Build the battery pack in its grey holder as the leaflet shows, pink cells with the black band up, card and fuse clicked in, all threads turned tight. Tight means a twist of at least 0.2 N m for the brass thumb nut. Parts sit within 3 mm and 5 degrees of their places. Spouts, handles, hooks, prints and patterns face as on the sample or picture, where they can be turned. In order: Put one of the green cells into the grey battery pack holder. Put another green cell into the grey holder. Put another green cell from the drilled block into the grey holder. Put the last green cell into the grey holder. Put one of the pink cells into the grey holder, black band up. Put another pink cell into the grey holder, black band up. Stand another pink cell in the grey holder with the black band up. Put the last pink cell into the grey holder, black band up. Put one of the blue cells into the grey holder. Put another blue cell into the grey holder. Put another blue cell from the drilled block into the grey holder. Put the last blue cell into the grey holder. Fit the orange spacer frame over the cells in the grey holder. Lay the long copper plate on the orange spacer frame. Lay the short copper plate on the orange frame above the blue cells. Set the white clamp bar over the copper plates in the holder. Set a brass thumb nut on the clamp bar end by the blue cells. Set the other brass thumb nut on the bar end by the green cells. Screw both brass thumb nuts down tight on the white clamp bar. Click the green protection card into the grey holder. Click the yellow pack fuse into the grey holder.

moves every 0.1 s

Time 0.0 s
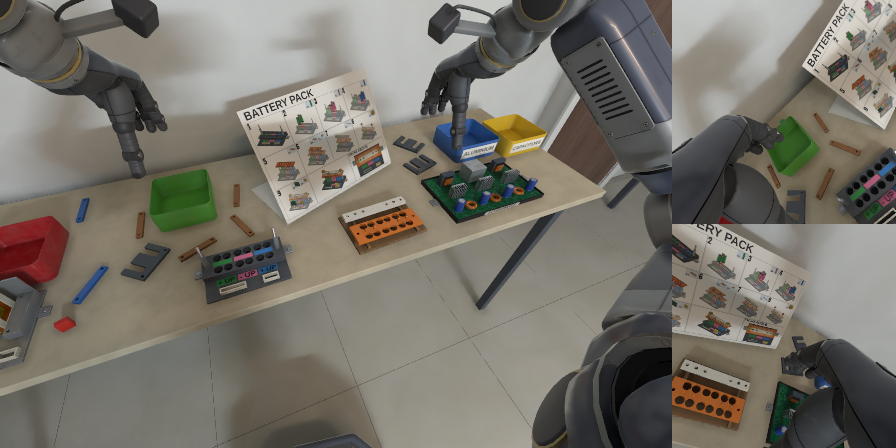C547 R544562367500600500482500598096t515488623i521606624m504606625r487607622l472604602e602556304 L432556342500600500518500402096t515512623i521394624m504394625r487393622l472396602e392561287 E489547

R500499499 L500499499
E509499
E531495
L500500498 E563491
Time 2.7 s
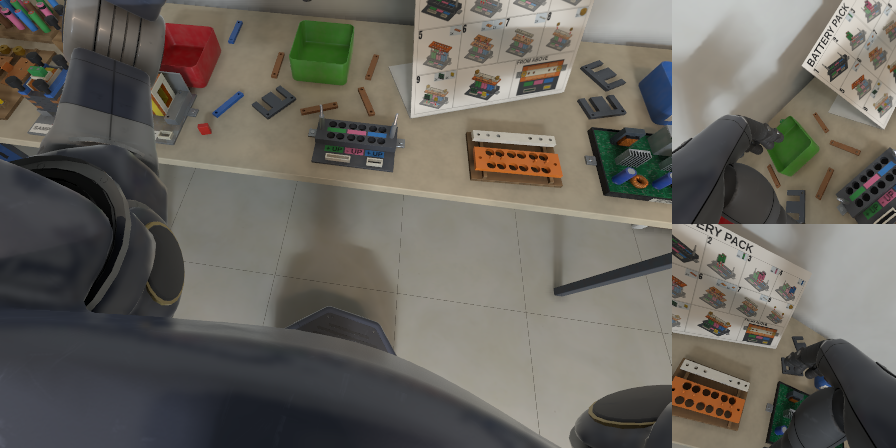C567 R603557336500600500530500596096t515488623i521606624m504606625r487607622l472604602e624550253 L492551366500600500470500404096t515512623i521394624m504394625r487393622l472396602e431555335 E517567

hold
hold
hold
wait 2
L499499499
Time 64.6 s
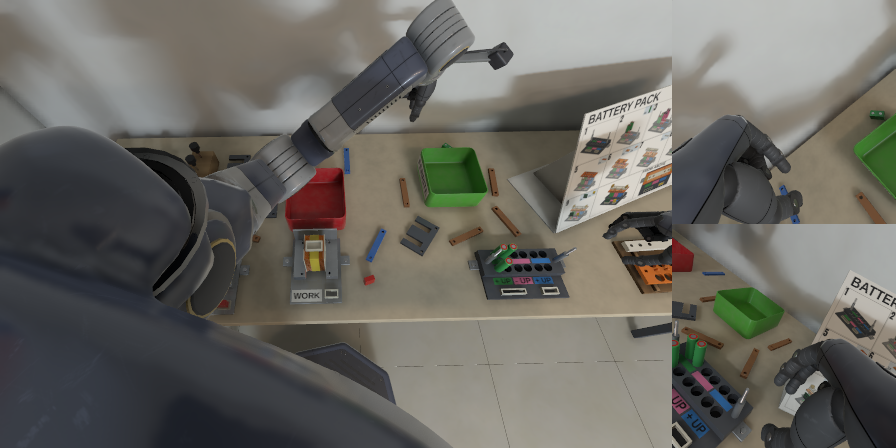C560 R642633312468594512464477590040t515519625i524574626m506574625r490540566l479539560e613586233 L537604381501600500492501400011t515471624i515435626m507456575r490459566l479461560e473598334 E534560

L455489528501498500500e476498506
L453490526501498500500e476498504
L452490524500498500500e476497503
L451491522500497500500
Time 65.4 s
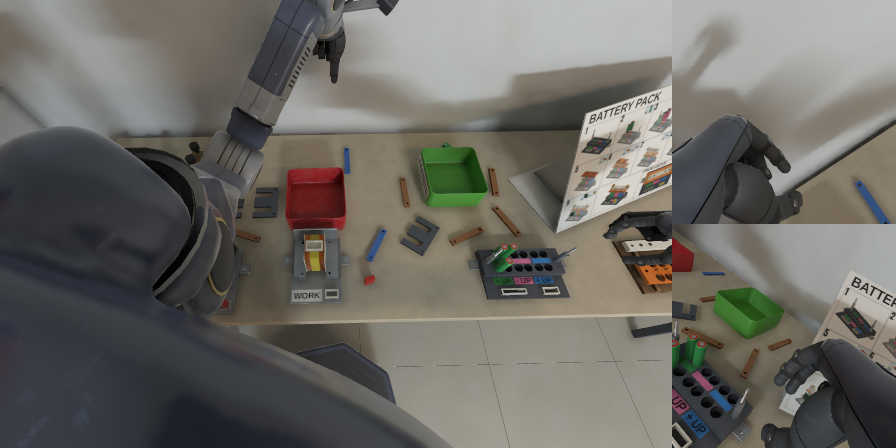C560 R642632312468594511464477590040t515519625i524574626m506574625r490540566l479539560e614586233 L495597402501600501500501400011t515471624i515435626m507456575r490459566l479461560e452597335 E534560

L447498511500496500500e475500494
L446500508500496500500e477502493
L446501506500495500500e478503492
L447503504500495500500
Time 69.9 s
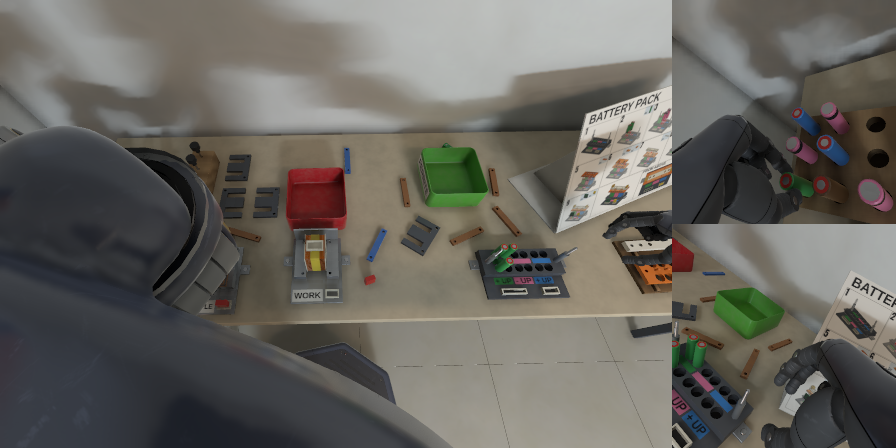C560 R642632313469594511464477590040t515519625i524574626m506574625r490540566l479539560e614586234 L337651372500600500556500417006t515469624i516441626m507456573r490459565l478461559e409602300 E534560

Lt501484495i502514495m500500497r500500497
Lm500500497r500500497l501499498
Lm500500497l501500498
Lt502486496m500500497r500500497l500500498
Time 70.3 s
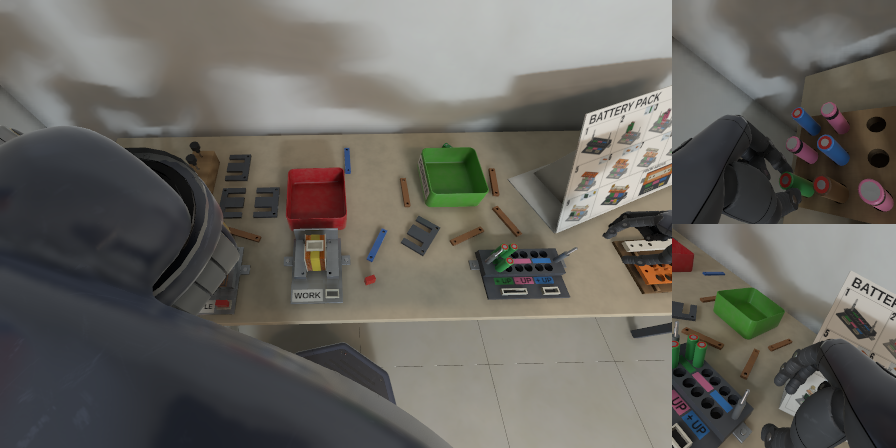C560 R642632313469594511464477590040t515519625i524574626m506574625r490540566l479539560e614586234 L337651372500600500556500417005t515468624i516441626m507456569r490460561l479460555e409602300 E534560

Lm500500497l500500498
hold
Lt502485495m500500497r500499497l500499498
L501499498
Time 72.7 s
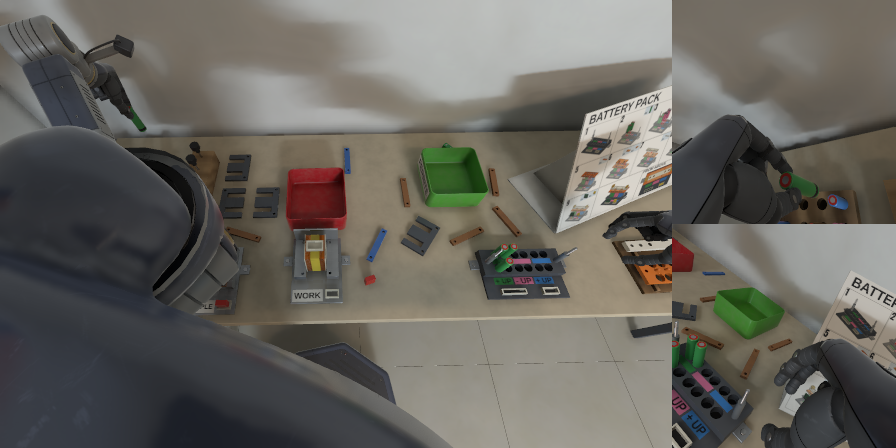C560 R642632313469594511464477590040t515519625i524574626m506574625r490540566l479539560e614586234 L381614394500600500539500408005t515468624i516441626m507455563r490457556l478458551e416603308 E534560

L550495518500506499500e511502510
L550494517500506500500e510502509
L551495515500507500500
L552496513500507499500
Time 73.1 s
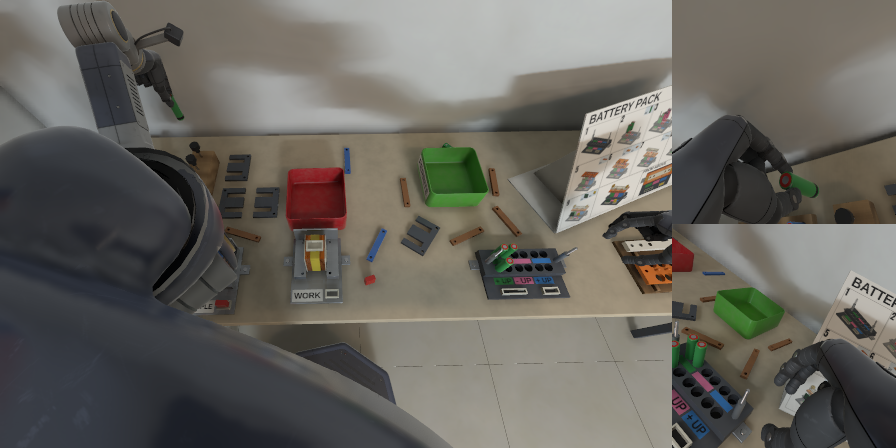C560 R642632313469594511464477590040t515519625i524574626m506574625r490540566l479539560e614586234 L404612401500600500530500404005t515468624i516441626m507455563r490457556l478458551e421604313 E534560

L552496511500507499500
L553496509500507500500
L553496507500507500500
L553496504500507500500
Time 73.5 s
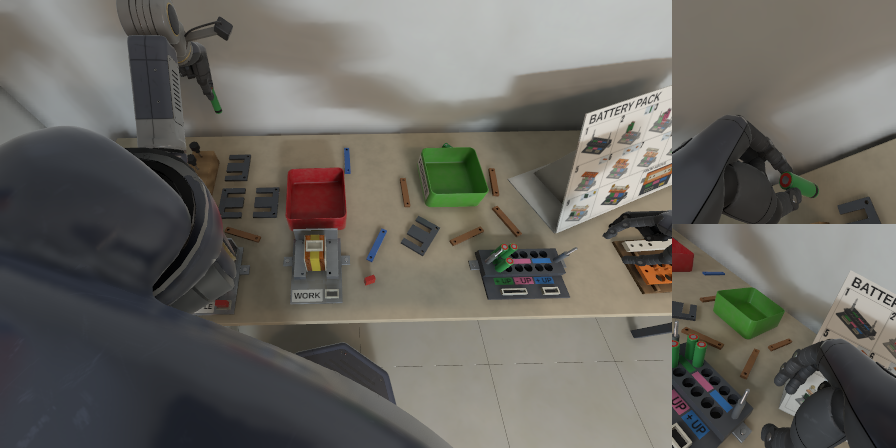C560 R642632313469594511464477590040t515519625i524574626m506574625r490540566l479539560e614586233 L427611405500600500519500402005t515468624i516441626m507455563r490457556l478458551e427606317 E534560

L553497502500506499500
L554498500500506499500e513501508
L554498498500507500500e513500508
L553497496500507500500e515501508
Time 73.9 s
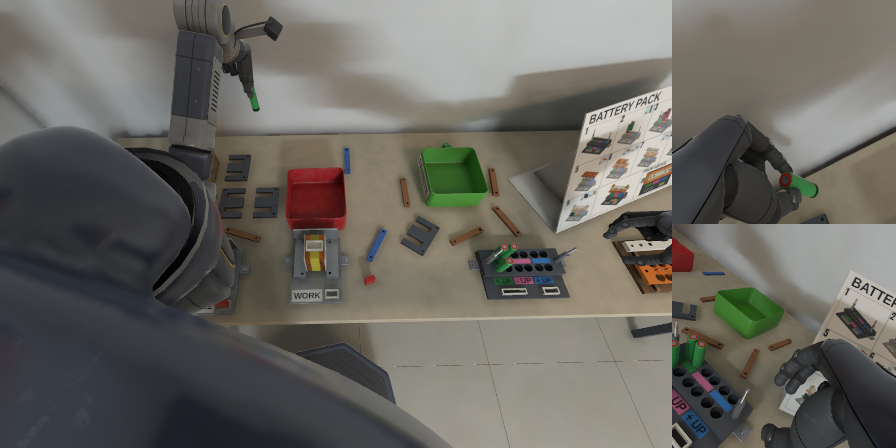C560 R642632313469594511464477590040t515519625i524574626m506574625r490540566l479539560e614586233 L451610405500600500509500400005t515468624i516441626m507455563r490457556l478458551e433606320 E534560

L553498493500506500500e516501508
L553499491500506499500
L553499488500507499500
L552499486500507500500
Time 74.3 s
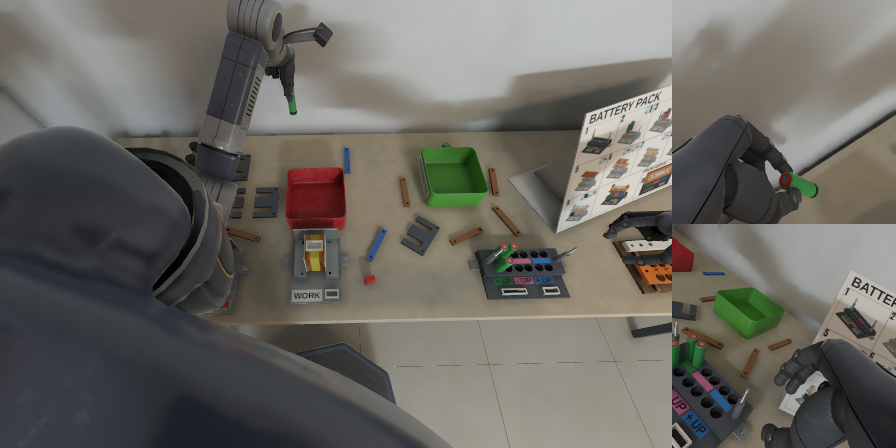C560 R642632312469594511464477590040t515519625i524574626m506574625r490540566l479539560e614586233 L475610401500600500499500400005t515468624i516441626m507455563r490457556l478458551e441607323 E534560

L551499484500506500500
L550500481500506500500
L549501479500506500500e517500504
L549501477500506499500e516499504
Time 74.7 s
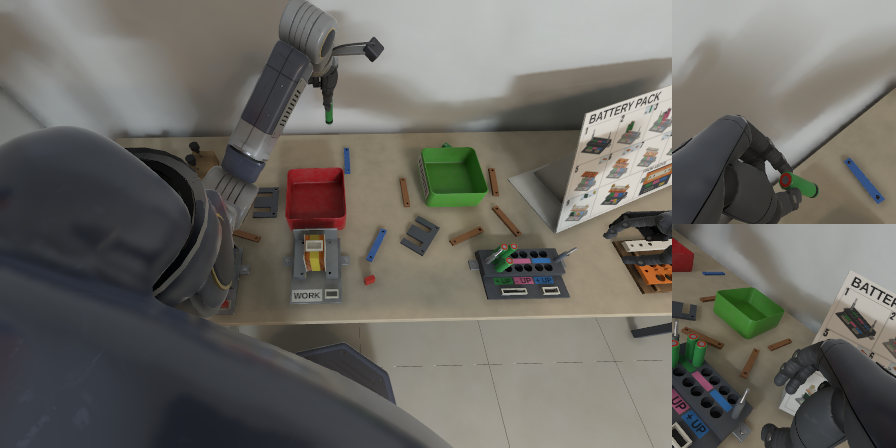C560 R642633312468594511464477590040t515519625i524574626m506574625r490540566l479539560e614586233 L497610393500600500490500400005t515468624i516441626m507455563r490457556l478458551e449608325 E534560

L548500476500506499500
L546501474500506500500
L546502472500505500500
L545502470500505500500
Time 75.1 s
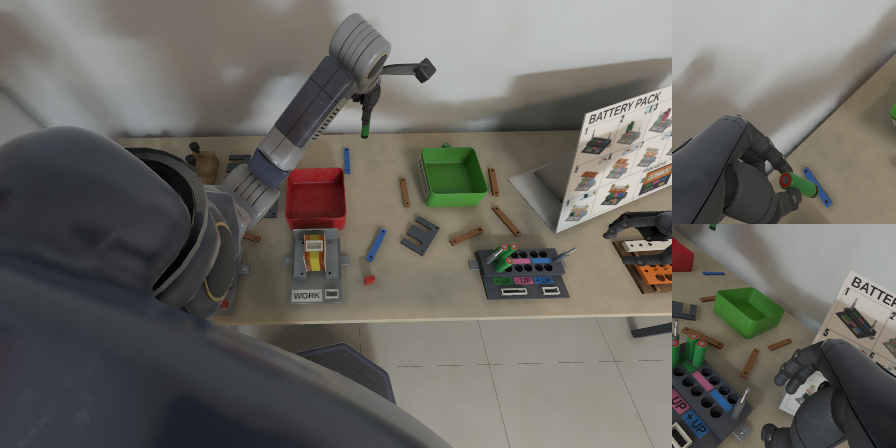C560 R642633312468594511464477590040t515519625i524574626m506574625r490540566l479539560e614586233 L518611381500600500482500402005t515468624i516441626m507455563r490457556l478458551e458608326 E534560

L544502470500505500500e521497503
L543502468500505499500e521497503
L541502467500505499500e524497501
L541502466500505500500e526497500
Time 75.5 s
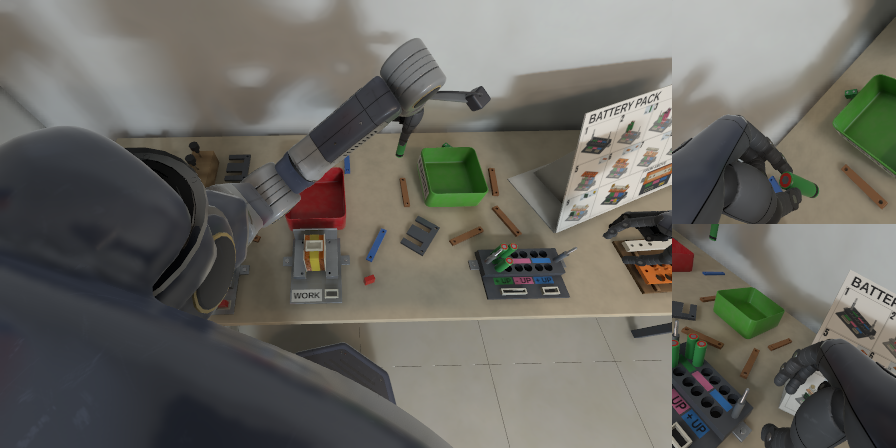C560 R642633312468594511464477590040t515519625i524574626m506574625r490540566l479539560e614586233 L538612367500600500475500403005t515468624i516441626m507455563r490457556l478458551e467608326 E534560

L540503465500505500500e527496499
L540503464499505500500e527496498
L539503464499505500500e528494497
L539503464500504499500e529493495
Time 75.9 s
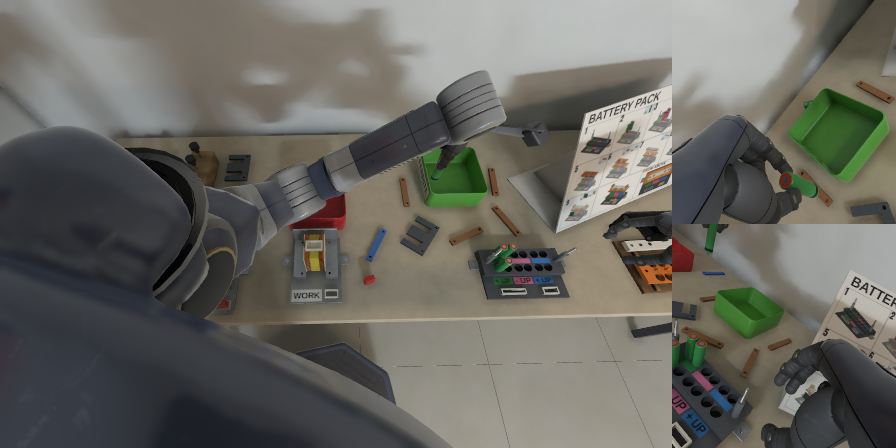C560 R642633312468594511464477590040t515519625i524574626m506574625r490540566l479539560e613586233 L556614352500600500468500405005t515468624i516441626m507455563r490457556l478458551e479606326 E534560

L539503464500504499500e530493494
L539503464500505500500e532492493
L539503464500505500500e532490491
L539502465500505499500e532489489
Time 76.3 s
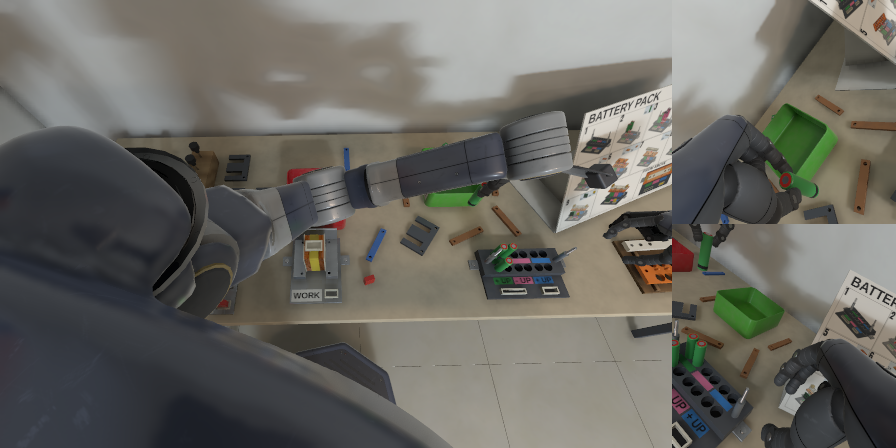C560 R642633312468594511464477590040t515519625i524574626m506574625r490540566l479539560e613587233 L574616336500600500461500408005t515468624i516441626m507455563r490457556l478458551e493602322 E534560

L539502465500505499500e532488487
L539503464500504499500e532487485
L539503464500504499500
L537507467500505499500
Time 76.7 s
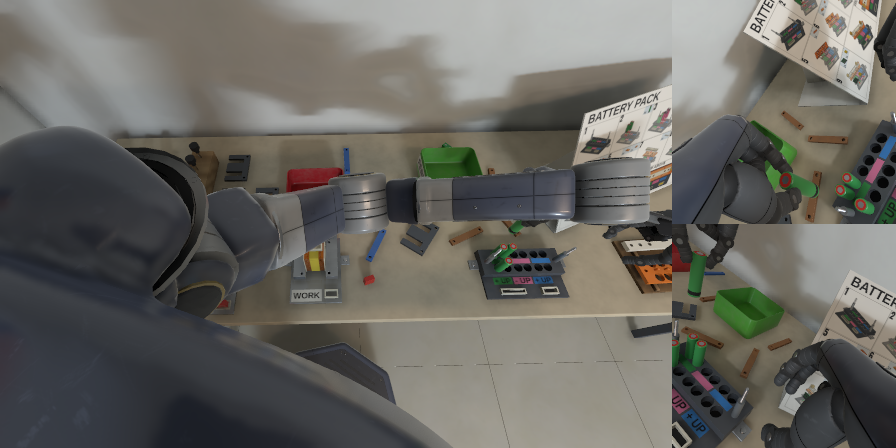C560 R642633313468594511464477590040t515519625i524574626m506574625r490540566l479539560e613586234 L592618320500600500455500411005t515468624i516441626m507455563r490457556l478458551e507597315 E534560

L532514471500504500500
L521528479500503500500
L511539489
L502546496
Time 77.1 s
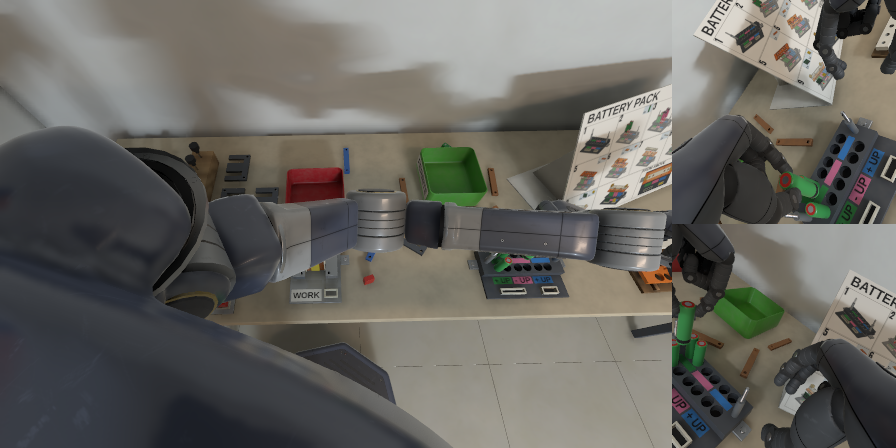C560 R641633313468594512464477590040t515519625i524574626m506574625r490540566l479539560e613587234 L600632313499600500452500412005t515468624i516441626m507455563r490457556l478458551e512597308 E534560

L497545500
L496535501e493510498
L497521501
L498509500
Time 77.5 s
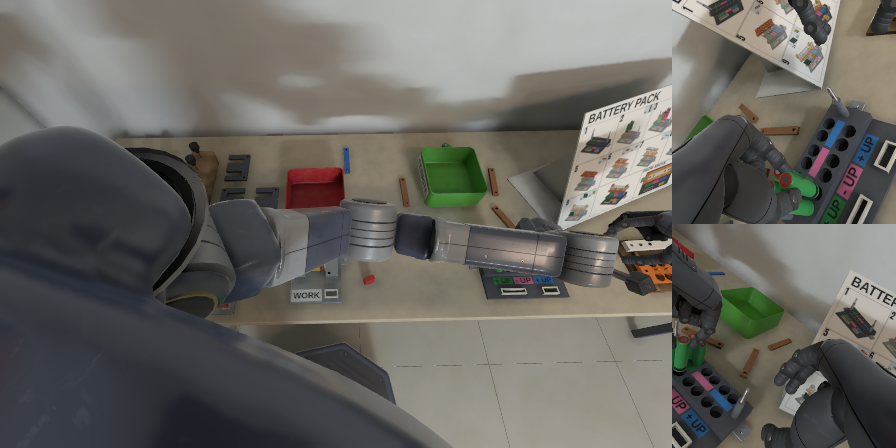C560 R642633313468594511464477590040t515519625i524574626m506574625r490540566l479539560e613586234 L600645313500600500452500412005t515468624i516441626m507455563r490457556l478458551e509601306 E534560

hold
hold
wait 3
L497499501
hold
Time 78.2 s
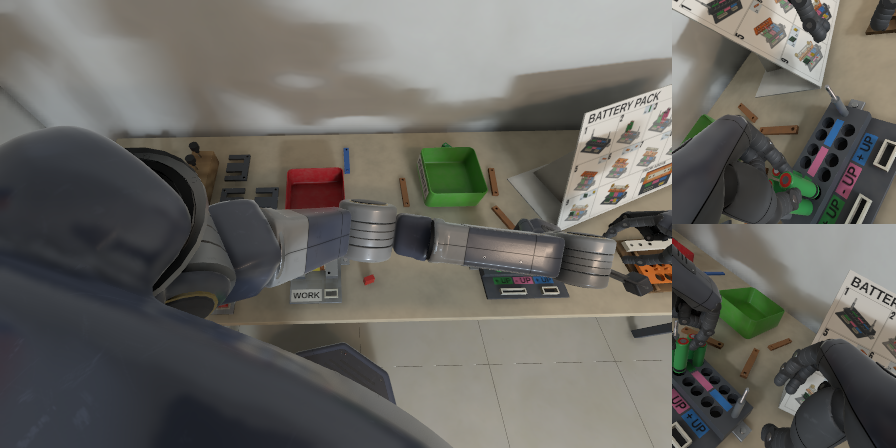C560 R642633313468594511464477590040t515519625i524574626m506574625r490540566l479539560e613586234 L600645313500600500452500412005t515468624i516441626m507455563r490457556l478458551e509602306 E534560

hold
hold
L498500500
L498502500500500499500
L498504500
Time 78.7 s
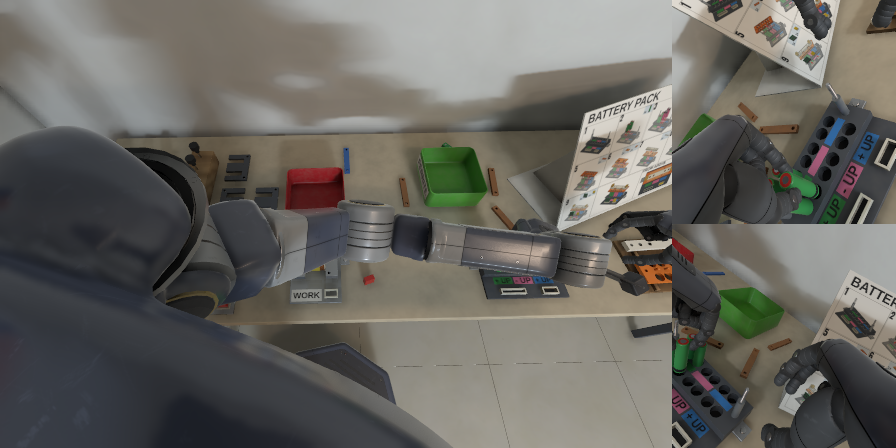C560 R642633313468594511464477590040t515519625i524574626m506574625r490540566l479539560e613586234 L599646313500600500452500412005t515468624i516441626m507455563r490457556l478458551e508602306 E534560

L498505500
L498505499
L499505499
L499504500
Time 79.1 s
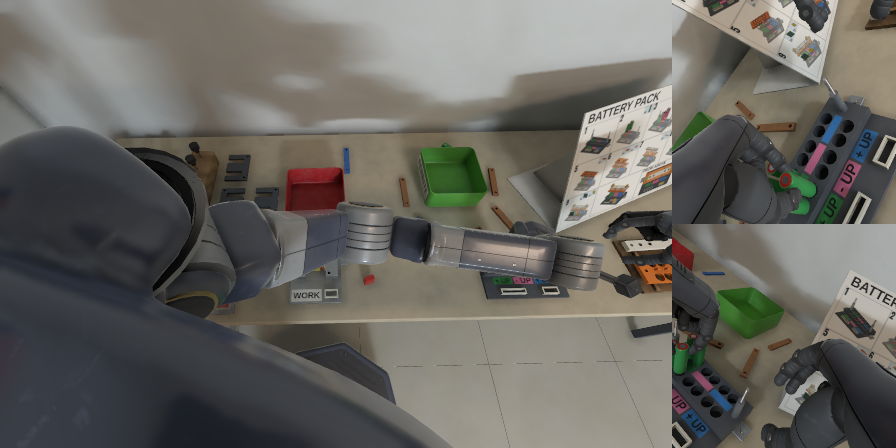C560 R642633313468594511464477590040t515519625i524574626m506574625r490540566l479539560e613586234 L599649313501600500452500412005t515468624i516441626m507455563r490457556l478458551e508603306 E534560

L498504500
L498504499
L499505499
L499503500
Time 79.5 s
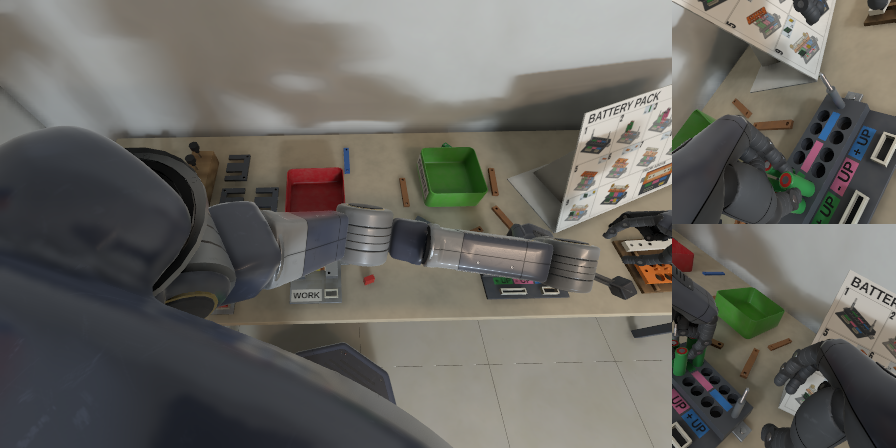C560 R642633313468594511464477590040t515519625i524574626m506574625r490540566l479539560e613586234 L599651313500600500452500412005t515468624i516441626m507455563r490457556l478458551e508604305 E534560

L498501500
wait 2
Lt501489497i502512496
L499498500t500496499i501504499
Lt500501500i500499500
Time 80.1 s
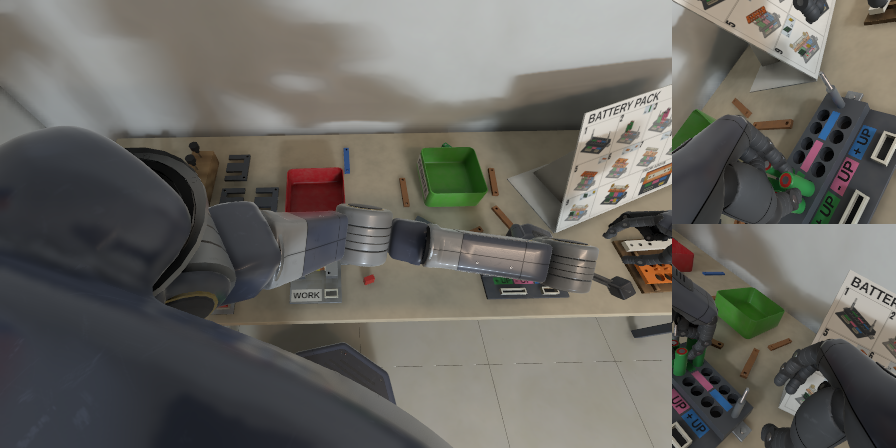C560 R642633313468594511464477590040t515519625i524574626m506574625r490540566l479539560e613586234 L599651313500600500452500412006t515468624i516440626m507455563r490457556l478458551e508604305 E534560

L499497499t500502500i500498500
L498488499t500503500i499497500
L498476500t500503500i499497500
L497463501
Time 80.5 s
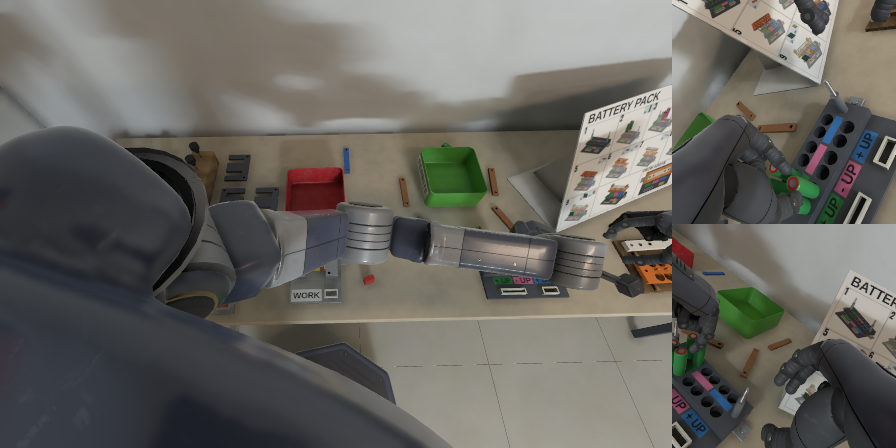C560 R642633313468594511464477590040t515519625i524574626m506574625r490540566l479539560e613586234 L599648313501600500452500412010t515471624i515438626m507455563r490457556l478458551e508603306 E534560

L495455503t501500500i500497500m500502503r500500503l501502502
L485457511500499500500t500499500m500501503r500501504l501503503e497491515
L474466519m499501507r500502507l500501504e487497520
L466474527500498500500m499500504r500501504l500501503e479503520
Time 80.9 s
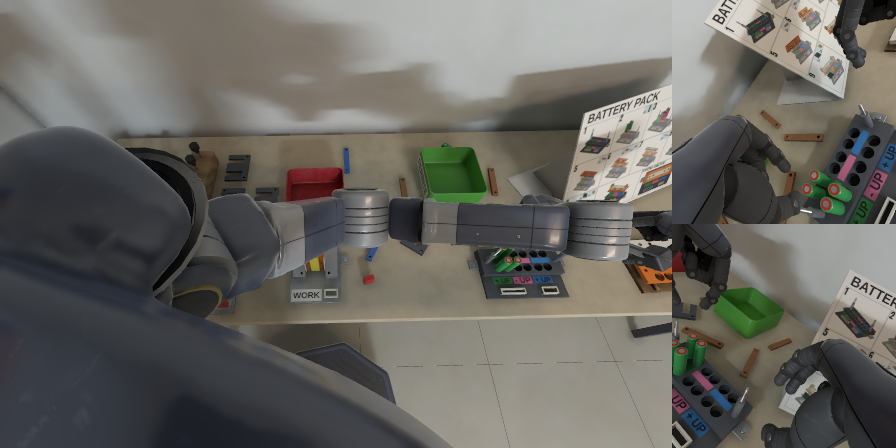C560 R641633313468594512464477590040t515519625i524574626m506574625r490540566l479539560e613586234 L595630317501600500452501412012t515472624i515434626m507456566r490458559l479461553e506600312 E534560

L461480532500498500500r500500504l500500502e474507519
L459483533500498500500m500500502r500500502l500500502e472508517
L459484532500498500500i500501499m500500502r500500502e472507515
L459483532500498501500m500500502r500500502l500500502e473505514
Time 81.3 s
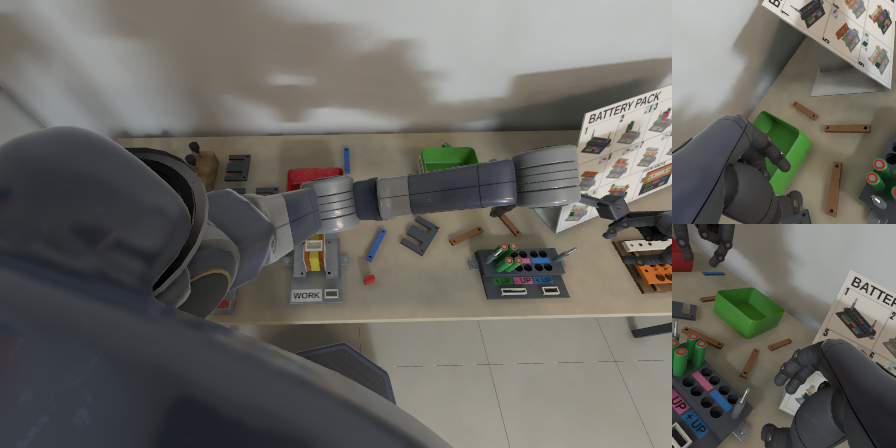C560 R642633313468594511464477590040t515519625i524574626m506574625r490540566l479539560e613586233 L577620332502600500455501411011t515471624i515434626m506457570r490459564l478461557e494604320 E534560

L459483533500498501500i500501500m500500502r500500502e474503513
L459483533500498500500m500500502r500501501l501500502e474502512
L458483532500497500500m500500502r500501501e474501510
L458484532m500500502e475501509
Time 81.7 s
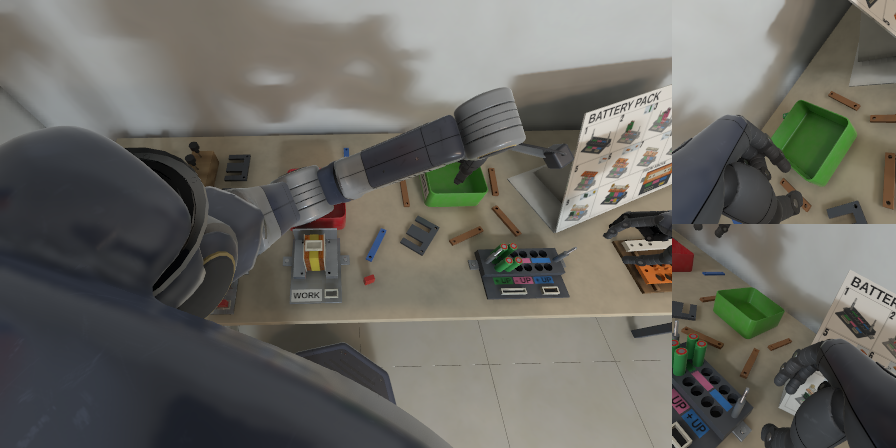C560 R642633312468594511464477590040t515519625i524574626m506574625r490540566l479539560e613586233 L559613347501600500459501409011t515471624i515434626m506457572r490460566l479461559e481605325 E534560

L458484531500498501500m500500502l500500501e475500508
L457485531500497500500e475500507
L456486530500496500500e475499506
L455487529500496500500
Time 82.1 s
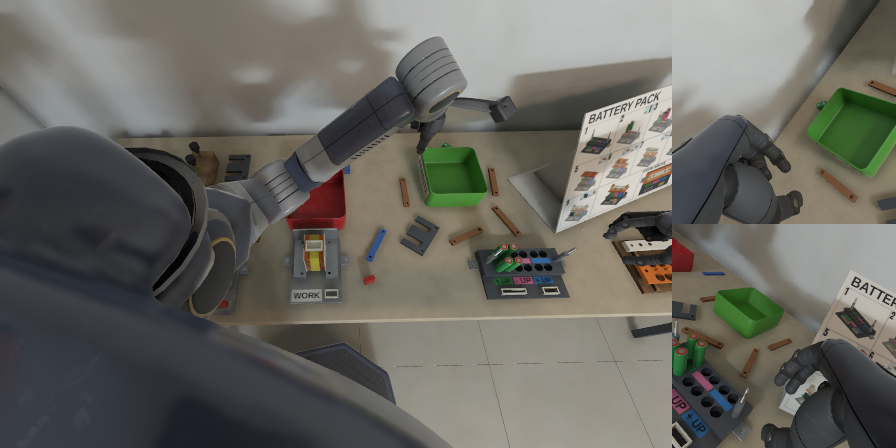C560 R642633312468594511464477590040t515519625i524574626m506574625r490540566l479539560e613586233 L540607361501600500462500407011t515471624i515435626m506457574r490460566l479461560e470606328 E534560

L454487528501497500500
L453489526500496501500
L452490526500495501500
L452491525500496500500e475498501
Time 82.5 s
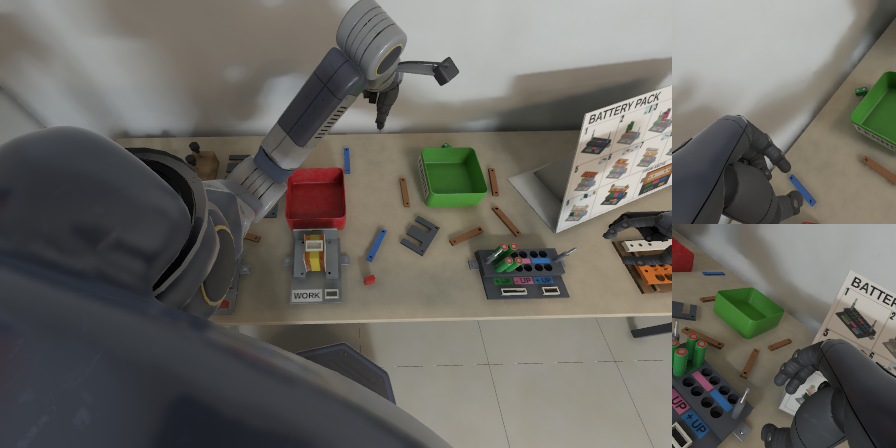C560 R642633312468594511464477590040t515519625i524574626m506574625r490540566l479539560e614586233 L520602373501600500468501405011t515471624i515435626m506457574r490460566l479461560e460606328 E534560

L451492523500496500500e475498500
L450493522500495500500e477498499
L450494521500494500500e478499498
L449496520500494500500e479499496
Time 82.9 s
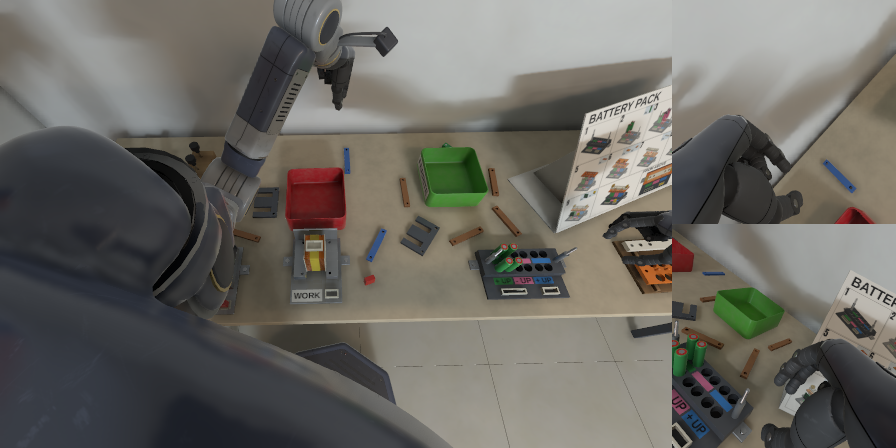C560 R642632313468594511464477590040t515519625i524574626m506574625r490540566l479539560e614586233 L499599383501600500475500403011t515471624i515435626m506457574r490460566l479461560e449605328 E534560

L449497518500494501500t500502500i499499500e480499495
L448498516501494501500e481499494
L448499515501493500500i500499500e481500493
L447501513500493500500
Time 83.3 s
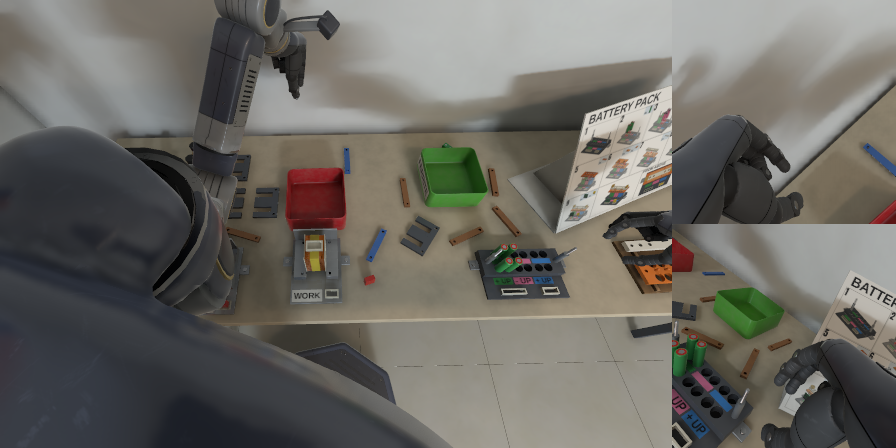C560 R642633312468594511464477590040t515519625i524574626m506574625r490540566l479539560e614586233 L476598391501600501485501401013t515473624i515434626m506457574r490460566l479461560e440605325 E534560

L447502512500493500500
L447503511500493500500
L446505509500492500500
L446506507500492501500
